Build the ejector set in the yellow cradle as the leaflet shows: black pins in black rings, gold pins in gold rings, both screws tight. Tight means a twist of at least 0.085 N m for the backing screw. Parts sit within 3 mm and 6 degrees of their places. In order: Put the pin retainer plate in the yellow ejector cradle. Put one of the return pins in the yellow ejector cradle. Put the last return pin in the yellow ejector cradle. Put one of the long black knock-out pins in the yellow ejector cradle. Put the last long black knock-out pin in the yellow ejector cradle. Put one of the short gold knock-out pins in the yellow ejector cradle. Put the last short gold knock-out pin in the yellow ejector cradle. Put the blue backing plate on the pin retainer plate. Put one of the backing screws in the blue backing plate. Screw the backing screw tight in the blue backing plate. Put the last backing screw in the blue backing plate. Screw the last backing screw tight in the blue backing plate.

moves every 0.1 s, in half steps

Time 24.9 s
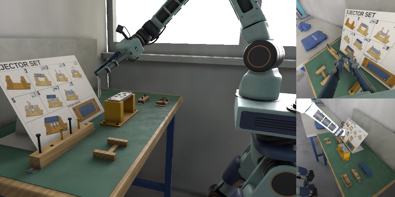C516 R460532454434555449438500579015e568436469

R546502601500514500500
R547502603500516500500
R547500601500516500500
R549500604500516500500
R546504599500514500500
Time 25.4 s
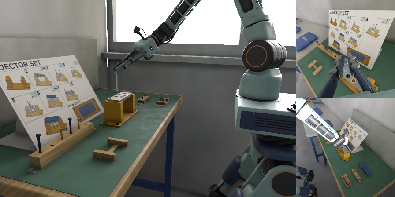C516 R471532478428555458449500586015e576434473

R533520571500510500500
R517532538501506498500
R506526515
hold
R502500501500500500500
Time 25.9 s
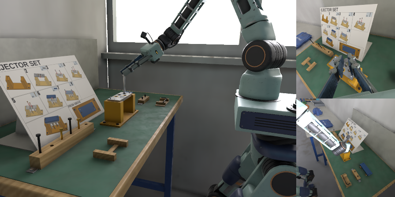C516 R477536492425555463455500589015e576436477

hold
hold
R499502497
R498504495
R498504495
R501504498
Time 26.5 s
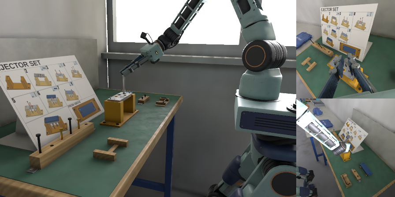C516 R477537491426555463455500589015e576436477

R500506500
R500510500
R500510500
R500510500
hold
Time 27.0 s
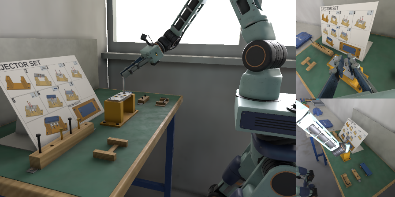C516 R477539491425555462455500589015e575437479

R500500500
hold
hold
hold
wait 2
R500498500
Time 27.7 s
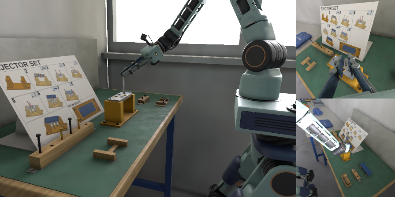C516 R477539491425555463455500589015e575437478

R499496502
R501494503
R504496501
hold
hold
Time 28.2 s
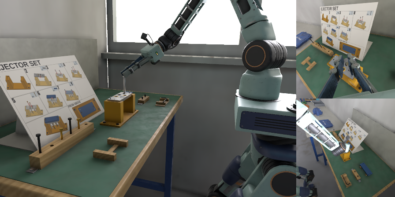C516 R478538491425555463455500589015e576436478

hold
R500502500
R500506500
R500508500
R500508500
hold
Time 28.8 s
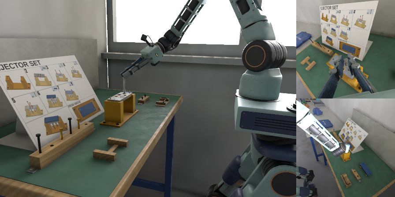C516 R478539491425555463455500589015e575437479

R500502500
hold
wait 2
R500522500
R500542500
R500556500
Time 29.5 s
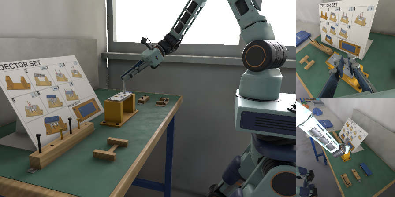C516 R477544491425555463455500589015e573439482

R501558498
R499554497
R499546497
R501524498
hold
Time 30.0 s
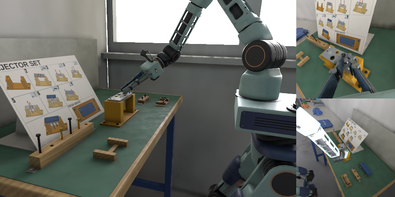C516 R477557491425555463455500589015e569446489

R501500498
hold
R499500497500500500510
R499500497500500500505
hold
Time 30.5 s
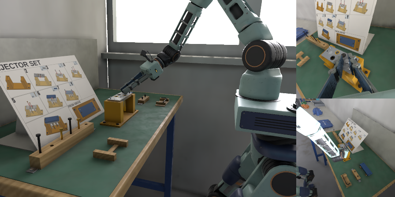C516 R477557491425555463455499589021e569445489

hold
R501500503
hold
hold
hold
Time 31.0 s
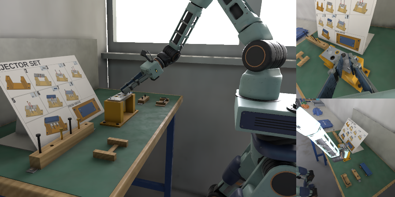C516 R477557491425555463455499589020e569445489

hold
hold
hold
R493476489500498500500
R486456474500496500506
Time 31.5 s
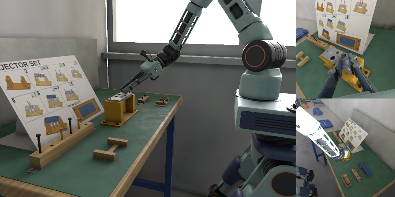C516 R477555490425555462455500589020e569444488

R473460444500492500500
R461478419500488500500
R452494405501486498500
R453500403501486498500
R453502403500484500500
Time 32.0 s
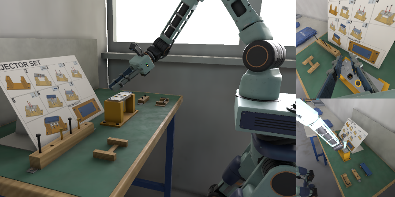C516 R467549469431556455446500584026e565442480

R453502403500484500500
R452502405500486500500
R453502403500486500500
R451502403500484500500
R452502405500484500500
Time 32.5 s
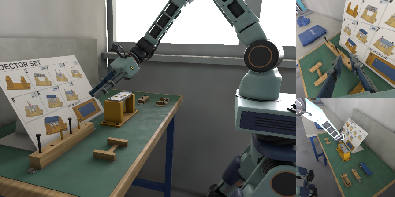C516 R454550443438556445434500575026e554445475

R454504406500486500500
R454508406500486500500
R459526418500488500500
R467542438500492500500
R478550461
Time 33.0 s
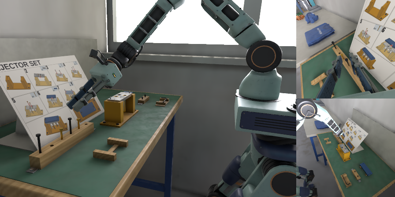C516 R443556420446557438425501566026e541454470

R486544480
R494526494
hold
hold
hold
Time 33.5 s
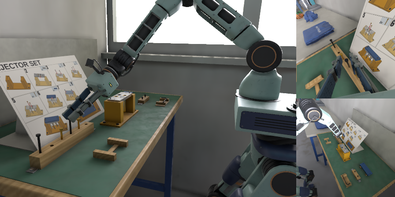C516 R441562417446557438425501566026e537458471

R499498502499500502474
hold
hold
R499500502
hold
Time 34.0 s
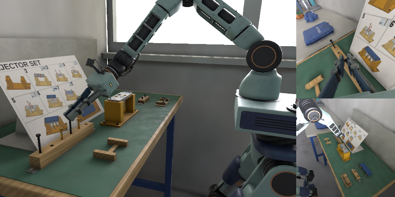C516 R440561417445556438425500566011e538459471

hold
hold
hold
R500478500
R500454500
R500432500
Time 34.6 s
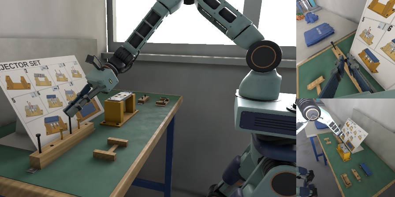C516 R440557418446556438425500566010e540456470

R499420502
R502410505
R507410515500502500500
R524428540500506500500
R540452567500508500500
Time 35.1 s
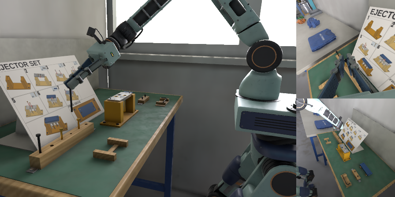C516 R443535422444557440427500568010e552442463

R548478582499510502500
R550494587500510500500
R553500586500510500500
R554500589498512499500
R553502590500512500500
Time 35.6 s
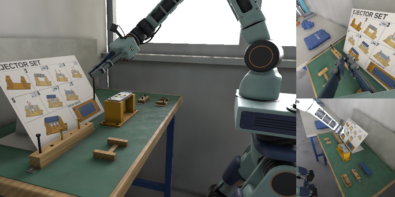C516 R455531443438556445433499574010e565436466

R552500588501510498500
R553500586501510498500
R553502586500510500500
R552502588500512500500
R550504583500512500500
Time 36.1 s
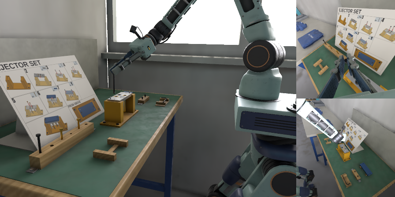C516 R471531469432556453443499582010e574433469

R533518556
R517532529501504498500
R505526510
hold
R500500500500500500500
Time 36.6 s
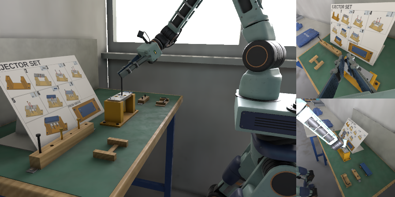C516 R476536477430556456446499584010e574434472

hold
hold
R501502496
R502504494
R501506496
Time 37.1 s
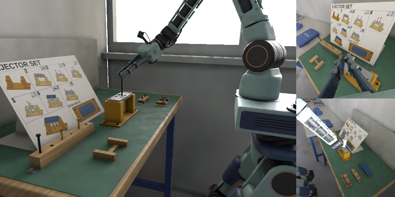C516 R476537477430556456446500584010e574434472

R501506498
R500508500
R500510500
R500512500
R500510500
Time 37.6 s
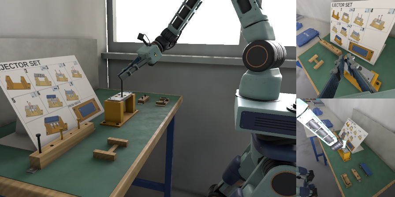C516 R476539477430556456446500584010e573435473

R500506500
hold
hold
hold
R500520500
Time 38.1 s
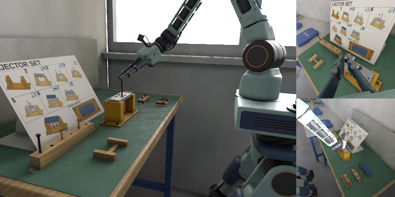C516 R476540477430556456446499584010e573436474

R501542498
R500556500
R500558500
R501552498
R501544498
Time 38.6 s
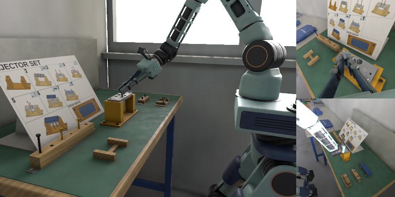C516 R476553477430556456446499584010e567442482

R501524498
R500508500
hold
hold
R501500498500498500510
R501500498500500500509
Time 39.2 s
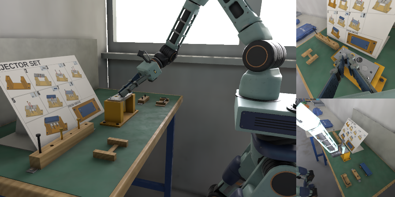C516 R476557477430556456446499584013e565444483

hold
hold
R499500502
hold
hold
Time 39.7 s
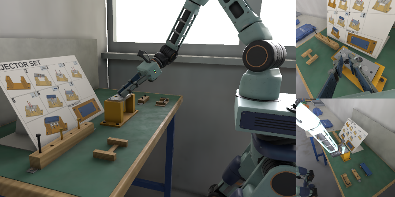C516 R476557477430556456446499584020e565444483

hold
hold
hold
hold
hold
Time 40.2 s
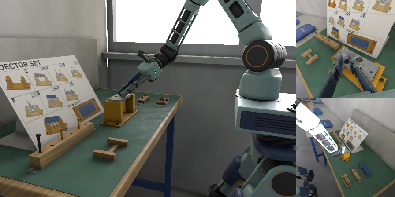C516 R476557477430556456446499584020e565444483

R495478490500498500500
R487458476500496500506
R473460448500494500500
R459476422500490500500
R453492410500488500500
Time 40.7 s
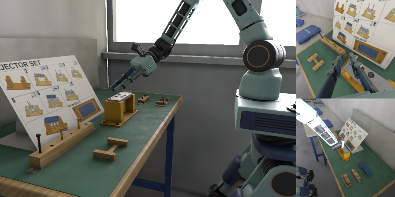C516 R470549464433556452441499581026e565440477

R452498407499486502500
R454502408497486501500
R454502408498486499500
R454502408500486500500
R452502405499486502500
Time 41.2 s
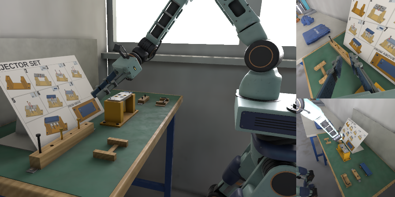C516 R457550438440556442431500572026e556443472

R452500407499488502500
R453500410500488500500
R454500408499486502500
R453502410499486502500
R455502410499488502500
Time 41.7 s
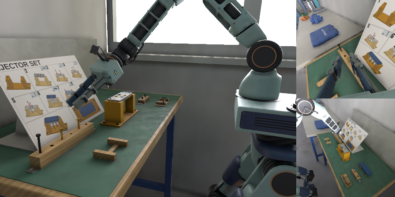C516 R444550413448555435422500562026e544450466

R454502408499488502500
R454504408500488500500
R454508412500488500500
R459524422499490502500
R468540440499494502500
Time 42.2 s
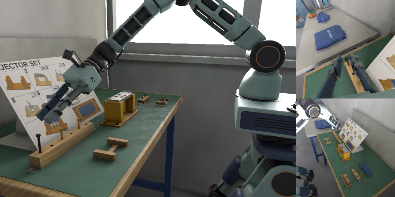C516 R434553391455555429415500553026e531460456

R477546462
R488542481
R494526494
R498508499
R502500501500500500500
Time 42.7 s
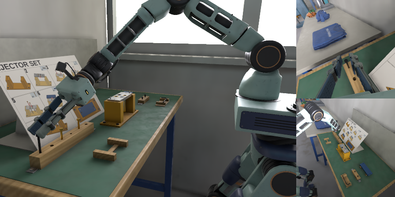C516 R430561385456555429415500553026e526467455

R502500501
hold
R500502500500500500474
hold
hold
hold
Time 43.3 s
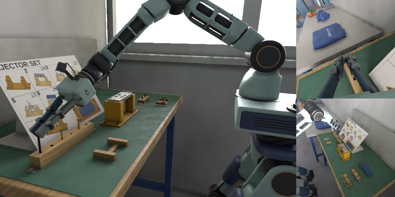C516 R430561385456555429415500553011e526468455

hold
hold
hold
R499478502
R499454502
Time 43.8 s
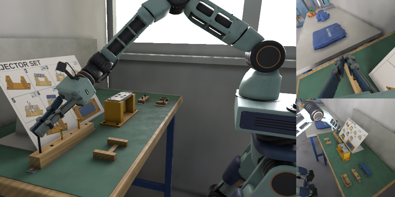C516 R430561386456555429415500553011e526466455

R500430500
R499416502
R503406510
R509406522500502500500
R520430551500506500500
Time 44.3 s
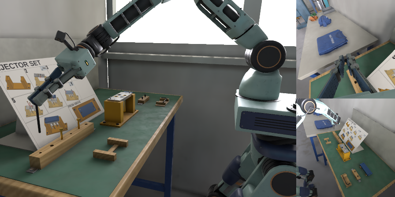C516 R431538388455555429415500553011e536454451

R532458579500512500500
R537484593498512499500
R541496597500512500500
R542500599500514500500
R542500597501514498500
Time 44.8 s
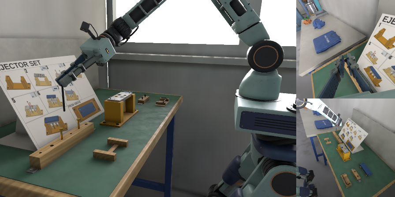C516 R441532412446554436423499564011e550443459

R541500597501512498500
R541502597500512500500
R542502599500514500500
R541500601501514498500
R540500599501514498500
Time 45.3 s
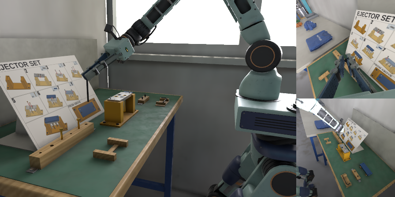C516 R452532439438554443432500573011e561438464

R540500599500514500500
R541500597500512500500
R542500599500514500500
R542502599499514497500
R540500599500514500500
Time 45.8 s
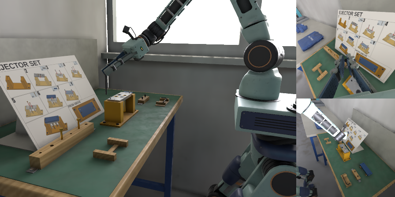C516 R462532463432554451441500581011e569435469

R540500599500514500500
R539504594500514500500
R528520565501508498500
R513532534501504498500
R504524514
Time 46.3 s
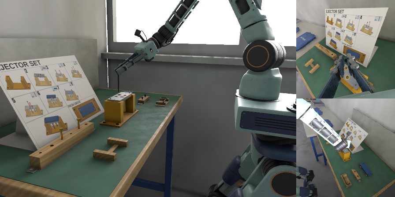C516 R472535486427555458450500587011e571437474

R501508503500502500500
hold
hold
hold
R500500500
R500502500
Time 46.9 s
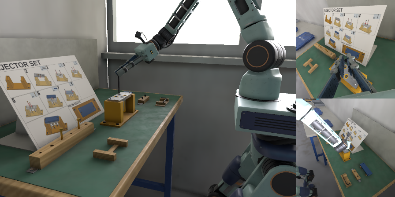C516 R472536486427555459451500587011e571437475

R501508498
R501510496
R499510497
R500510500
R500512500
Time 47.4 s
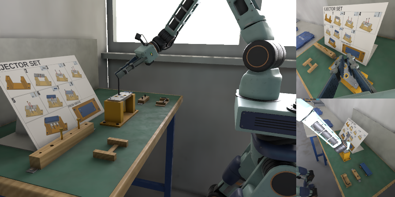C516 R472538486427555459451500587011e570438476

R500510500
hold
hold
hold
R501520498
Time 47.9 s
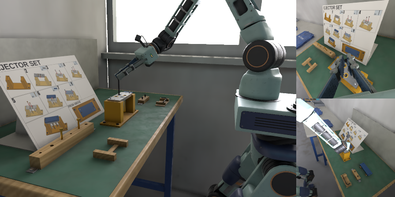C516 R472540486427555459451500587011e569438476

R501542498
R501556498
R501558498
R501554498
R501546498
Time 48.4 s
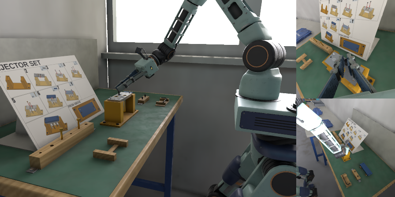C516 R472554486427555459451500587011e564444483

R501526498
hold
hold
R499500497500498500510
R499500497498498499509
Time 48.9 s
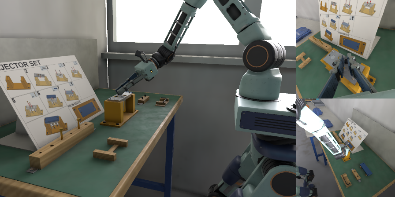C516 R472557486427555459451500587013e562446485

hold
hold
R502500501
hold
hold
hold
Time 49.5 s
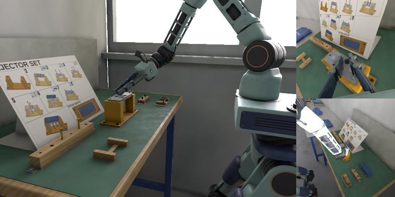C516 R472557486427555458451501587020e562447485

R495476490
R488456475502498501506
R473460444502494501500
R461480419500490500500
R452494405501486498500
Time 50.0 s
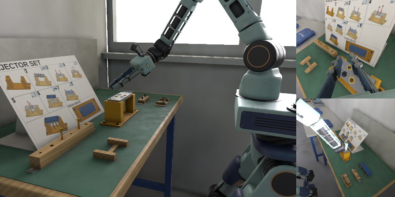C516 R467549475429555456447500585026e563442479

R453500403501484498500
R455502404500486500500
R456504402500486500500
R456504402503486499500
R455506404503486499500
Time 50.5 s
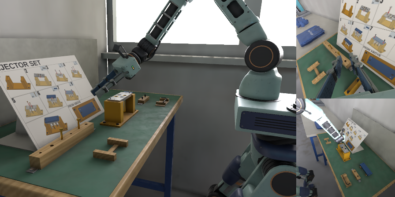C516 R454550448437556447435500576026e554445472

R457514411502488501500
R462526421500490500500
R471544443500492500500
R478558465
R486560480
